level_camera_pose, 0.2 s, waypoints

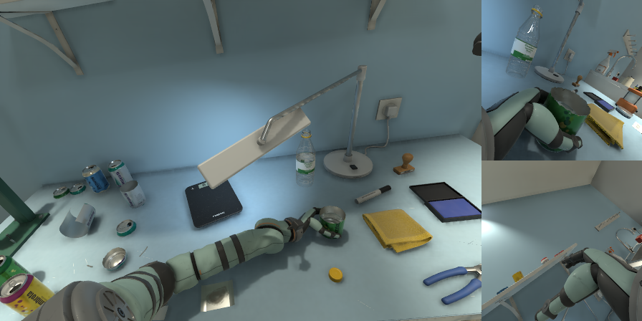R 170 15 149, -51 -13 85, 83 -33 45, 81, tips 13 -10 103, 18 89 104, 3 90 105. L 196 534 416, 92 30 -26, -27 0 -96, 61, tips 13 -5 105, 18 -85 106, 3 -73 105. Camera 565, -8 56 83, 99 14 0
R542504287449487585583467545081t500500500i500500500m500500500 L549634354592530474473500404061t500500500i500500500m500500500

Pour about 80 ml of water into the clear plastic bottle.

L549633354592530474473500404045t500492501i500506502m500506500
